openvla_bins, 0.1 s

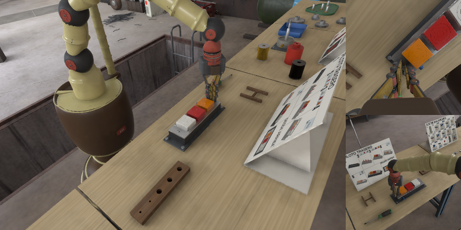R 160 -79 941, 9 76 65, -98 17 -7, 8. Base. Camera 628, -8 -76 -65

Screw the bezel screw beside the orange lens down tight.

129 128 128 130 144 141 0 128 128 128
